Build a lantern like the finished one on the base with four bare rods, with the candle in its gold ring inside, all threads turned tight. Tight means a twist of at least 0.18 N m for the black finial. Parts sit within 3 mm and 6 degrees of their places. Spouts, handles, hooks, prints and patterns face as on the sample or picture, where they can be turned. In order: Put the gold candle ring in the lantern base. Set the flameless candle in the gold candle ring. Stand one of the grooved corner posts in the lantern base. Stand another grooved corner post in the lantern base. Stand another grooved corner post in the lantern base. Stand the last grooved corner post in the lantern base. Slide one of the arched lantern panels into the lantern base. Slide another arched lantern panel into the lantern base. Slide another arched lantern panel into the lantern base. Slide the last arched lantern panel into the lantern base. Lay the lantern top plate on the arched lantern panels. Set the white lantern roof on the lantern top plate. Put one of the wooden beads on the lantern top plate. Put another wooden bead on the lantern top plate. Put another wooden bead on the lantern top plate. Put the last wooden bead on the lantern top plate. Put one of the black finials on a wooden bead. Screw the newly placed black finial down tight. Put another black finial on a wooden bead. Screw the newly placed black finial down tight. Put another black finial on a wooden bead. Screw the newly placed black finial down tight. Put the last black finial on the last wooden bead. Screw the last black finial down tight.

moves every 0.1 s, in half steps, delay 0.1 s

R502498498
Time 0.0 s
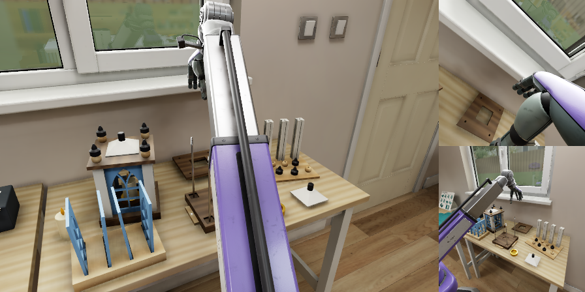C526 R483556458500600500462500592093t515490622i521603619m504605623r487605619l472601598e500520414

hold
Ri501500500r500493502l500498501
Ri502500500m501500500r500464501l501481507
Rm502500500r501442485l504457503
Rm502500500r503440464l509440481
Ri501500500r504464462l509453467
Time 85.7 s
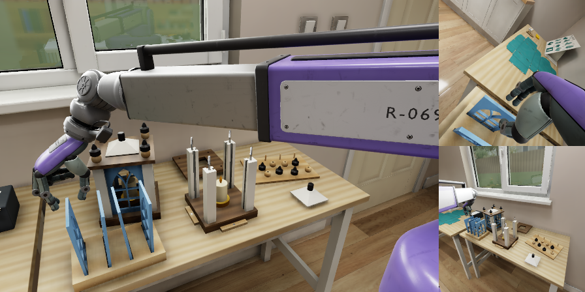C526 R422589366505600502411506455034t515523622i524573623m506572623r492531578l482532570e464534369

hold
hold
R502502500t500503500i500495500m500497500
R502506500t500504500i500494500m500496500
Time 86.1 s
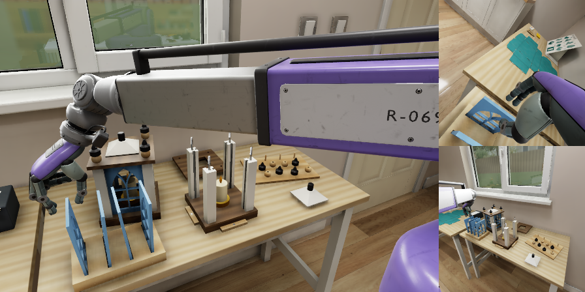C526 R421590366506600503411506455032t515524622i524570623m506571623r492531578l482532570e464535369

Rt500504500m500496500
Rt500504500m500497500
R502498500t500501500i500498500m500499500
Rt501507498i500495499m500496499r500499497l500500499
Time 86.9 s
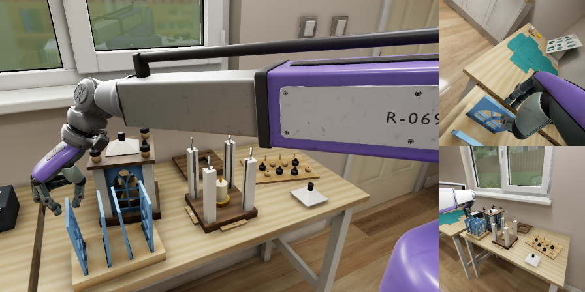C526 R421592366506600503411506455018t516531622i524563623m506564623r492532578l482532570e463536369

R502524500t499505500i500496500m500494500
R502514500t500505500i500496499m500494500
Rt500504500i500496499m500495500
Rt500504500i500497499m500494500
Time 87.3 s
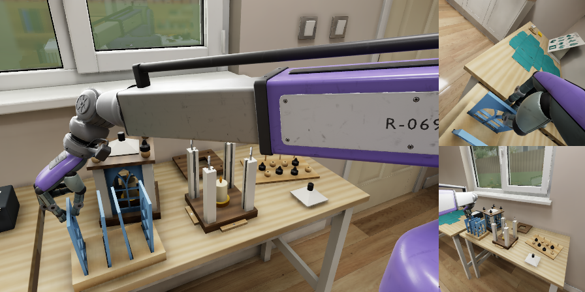C526 R421597366506600503411506455005t515537622i524557622m506556623r492531579l482532570e463541369

R502498500t500500499i500501501m500499500
hold
hold
Ri500498499
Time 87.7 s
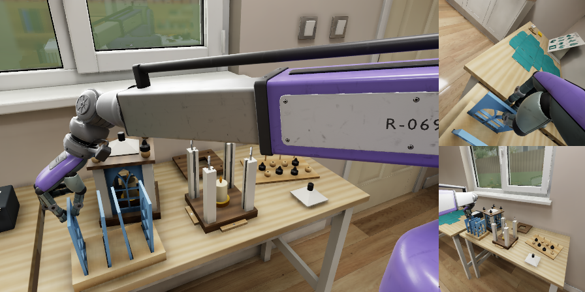C526 R421597366506600503411506455006t515536621i524558622m506556624r492531579l482532570e463541369

Rt500500501i500496499
Ri500497499
Ri500503501
Ri500501500
Ri500502500
hold
Ri500502501
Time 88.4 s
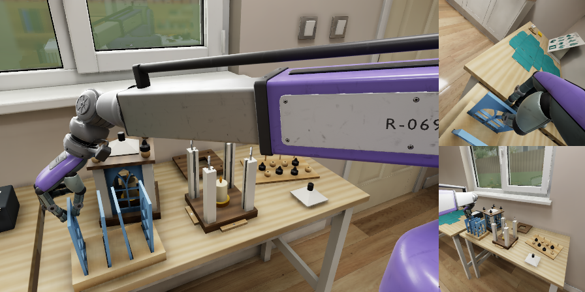C526 R421597366506600503411506455006t515535623i524558621m506556624r492531579l482532570e463541369

Ri500503501
Ri500501500
Ri500498499
Ri500499499
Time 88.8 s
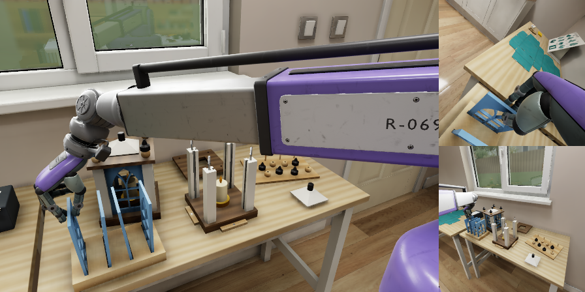C526 R421597366506600503411506455007t515535623i524559622m506556624r492531579l482532570e463541369

Ri500501500
Ri500502501
Ri500502501
hold
Ri500498499
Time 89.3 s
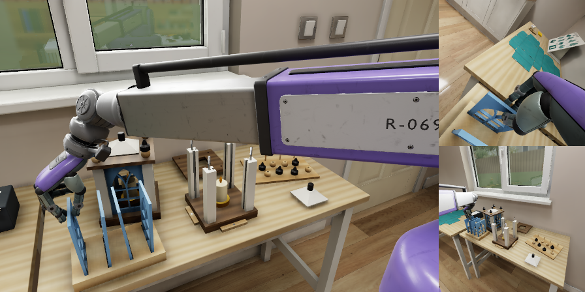C526 R421597366506600503411506455007t515535623i524559622m506556624r492531579l482532570e463541369

hold
Ri500499500
Ri500502501
Ri500501500
Ri500498499
Ri500499499
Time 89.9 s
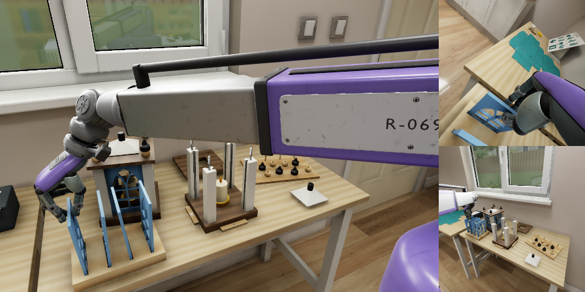C526 R421597366506600503411506455007t515535623i524560622m506556624r492531579l482532570e463541369

Ri500501500
Ri500502501
Ri500502501
hold
Rt500500499i500498499
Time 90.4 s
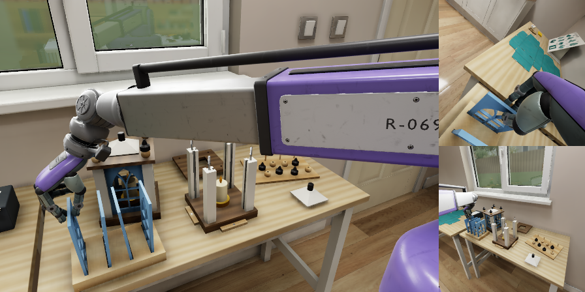C526 R421597366506600503411506455007t515535622i524559622m506556624r492531579l482532570e463541369

hold
Ri500499500
Ri500502501
Ri500501500
Ri500499500
Rt500499500i500501500m500505499
Rt500496500i500505501m500509499
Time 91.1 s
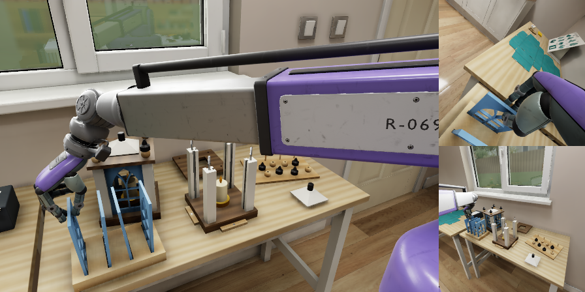C526 R421597366506600503411506455008t515535622i524559622m506556623r492531579l482532570e463541369

Rt500494501i500506501m500509500
Rt500496500
Ri500502500
hold
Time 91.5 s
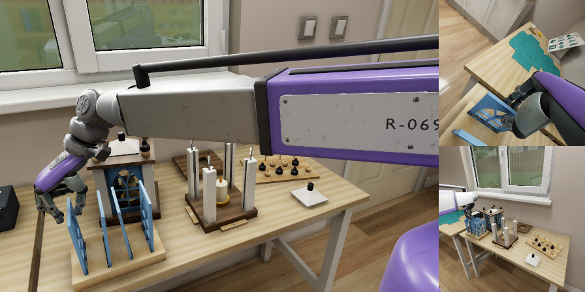C526 R421597366506600503411506455020t515530622i524565623m506565623r492531579l482532570e463541369

hold
hold
R502486500
R502472500
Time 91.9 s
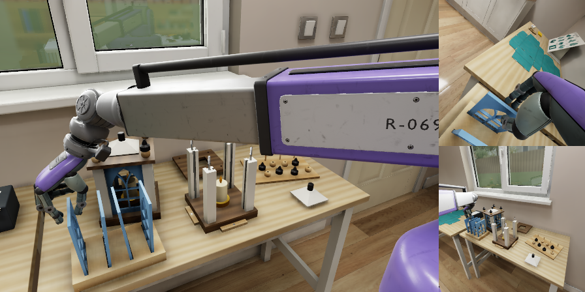C526 R421596366506600503411506455021t515530622i524566623m506565623r492531579l482532571e463540369

R502456500
R504448498
R502450498
R502462500
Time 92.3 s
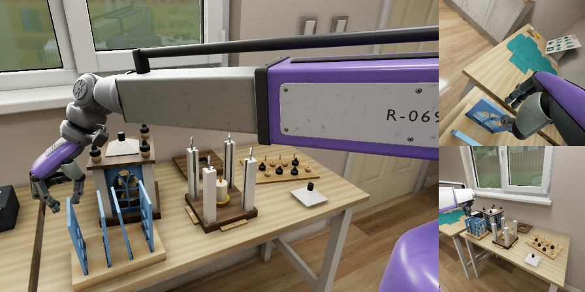C526 R421588366506600503411506455021t515530622i524566623m506565623r492531579l482532570e464533369

R502478500
hold
hold
hold
R502512500500502502500
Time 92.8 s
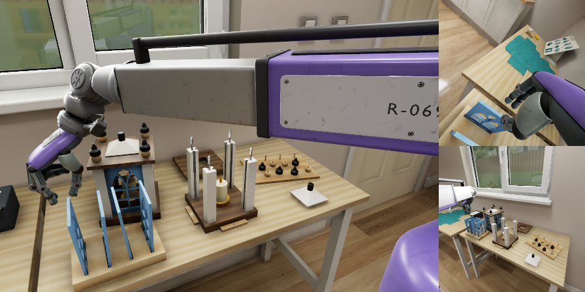C526 R421585366506600503411506455021t515530622i524566623m506565623r492531579l482532570e464530369

R504528500498502502500
R504538502498500502500
R504540502498500502500
R504540500
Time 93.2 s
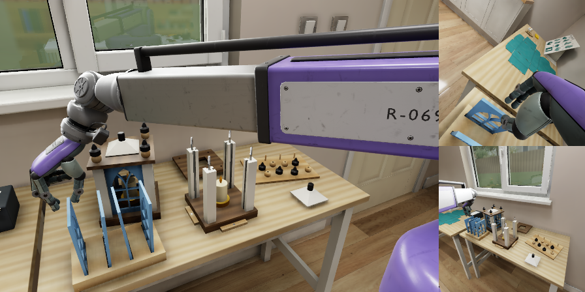C526 R421591366505600502411505455021t515530622i524566623m506565623r492531579l482532570e464537369

R504534500500500502500
R504520500500500502500
hold
R502498500
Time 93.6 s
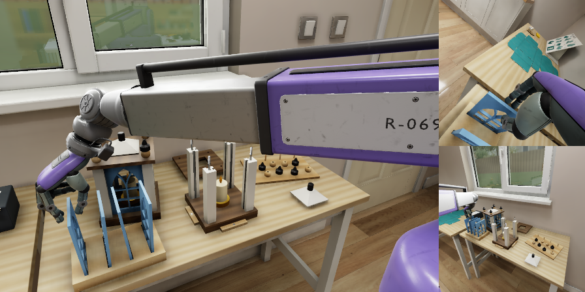C526 R421597366504600501410504456021t515530622i524566623m506565623r492531579l482532570e465541370

R502498500
hold
Rt500503501i500496500m500496500
Rt500505500i500495499m500494499
Rt500505500i500495499m500494500
Rt500505500i500497500m500495500
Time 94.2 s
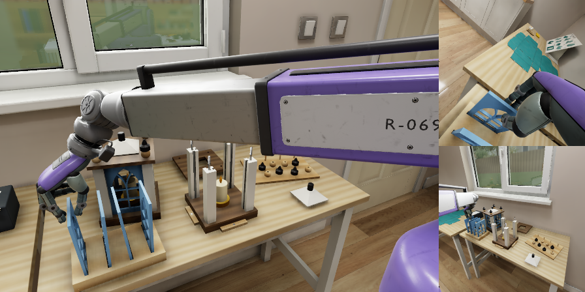C526 R421597367504600501410504456011t515534622i524561622m506560623r492531579l482532570e465541370

Rt500504500m500495500
Rt500504500m500495500
Rt500505500i500497500m500495500
Rt500500499i500496499m500500499
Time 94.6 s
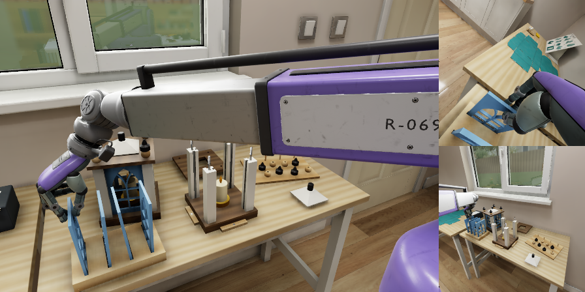C526 R421597367504600501410504456005t515537623i524559622m506556624r492531579l482532570e465541370

Rt500500499i500495499
Ri500496499m500500499
Rt500502499i500501500
Rt501512496i499498499m500495498r500499497l501500499
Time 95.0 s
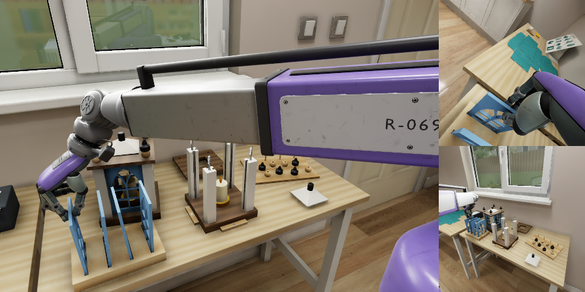C526 R421597367504600501410504456005t515536622i524556621m506556623r492531579l482532570e465541370

Rt503520492i498493498m500490496r500499496l501499496
Rt503525489i497488496m499487494r500499496l502499496
Rt503523489r500499496l502499496
Ri498487495m498487493r500499496l502499496
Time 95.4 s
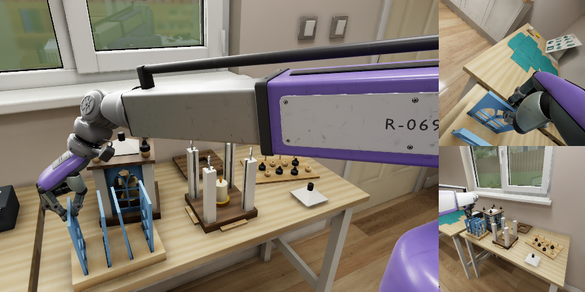C526 R421597367504600501410504456001t515540622i523555621m506555623r492530575l483531566e465541370

Rm499487493r500499496l501499496
Rr500499496l501499496
Rt504524488i497489496r500499496l500500497
Rr500499496l501499502
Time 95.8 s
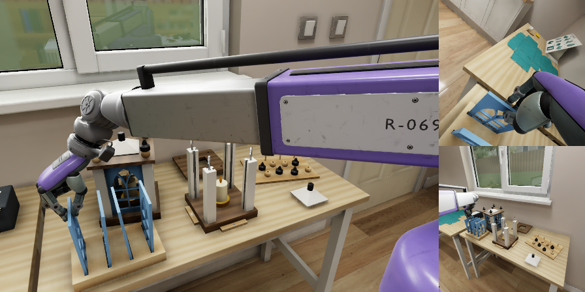C526 R421597367504600501410504456000t515539622i525555621m504555622r492529570l484530561e465541370

hold
hold
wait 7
R502480498
R502462498
